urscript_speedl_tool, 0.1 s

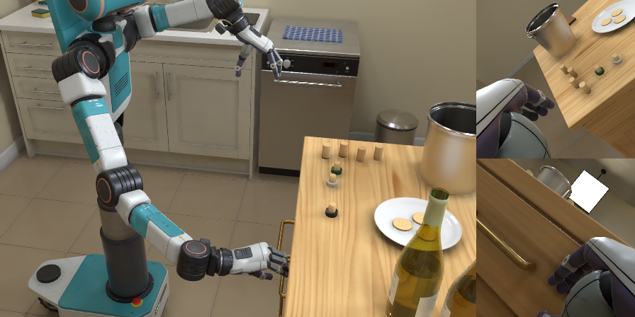R 102 895 913, 63 77 12, 75 -64 14, 32, tips 15 24 122, 21 71 123, 4 71 123, -12 72 120, -28 74 108. L 63 556 1351, 0 100 0, -99 0 17, 93, tips 15 10 122, 21 -103 119, 4 -105 123, -13 -106 119, -28 -102 98. Camera 940, 0 53 85, 100 -1 0

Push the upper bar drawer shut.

speedl(in_tool([-0.012, 0.018, 0.019, 0.00, 0.00, 0.00]), a=5) # right
rq_move(168) # right
set_thumb([0.000, 0.000, 0.000]) # right
set_index([0.000, 0.000, 0.000]) # right
set_middle([0.000, 0.000, 0.000]) # right
set_ring([0.000, 0.000, 0.000]) # right
set_little([0.000, 0.000, 0.000]) # right
speedl(in_tool([0.000, 0.000, 0.000, 0.00, 0.00, 0.00]), a=5) # left
rq_move(0) # left
set_thumb([0.000, 0.000, 0.000]) # left
set_index([0.000, 0.000, 0.000]) # left
set_middle([0.000, 0.000, 0.000]) # left
set_ring([0.000, 0.000, 0.000]) # left
set_little([0.000, 0.000, 0.000]) # left
